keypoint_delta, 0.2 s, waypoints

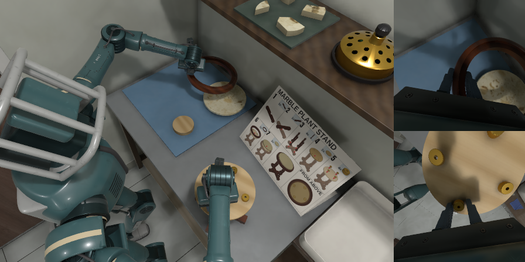R 53 844 284, 0 100 -2, 99 1 14, 31. L -37 901 947, -9 85 52, 99 15 -7, 28. Base. Camera 1073, -1 83 56, 100 1 0

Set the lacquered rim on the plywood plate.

R499500500511499475489500525 L515469447486502493541509495 B500500500
